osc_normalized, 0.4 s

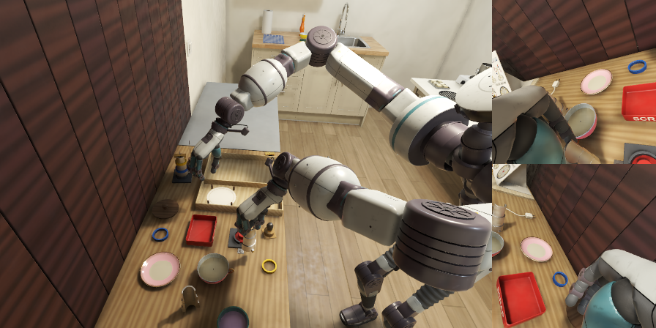R 800 -423 205, 1 0 -100, 94 34 1, 36, tips 21 30 153, 34 86 155, 9 86 155. L 707 -155 156, 0 1 -100, -96 -28 0, 17, tips 21 -32 152, 23 -83 154, 9 -56 78. Camera 936 413 900, -26 -75 -61, -95 30 4

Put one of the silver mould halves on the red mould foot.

[0.000, 0.000, 0.000, 0.000, 0.000, 0.000, 0.38, 0.000, 0.000, 0.000, 0.000, 0.000, 0.000, 0.000, 0.000, 0.000, 0.009, -0.232, 0.009, 0.001, -0.002, -0.449, 0.96, 0.000, 0.000, 0.000, 0.000, 0.000, 0.000, 0.000, 0.000, 0.000]
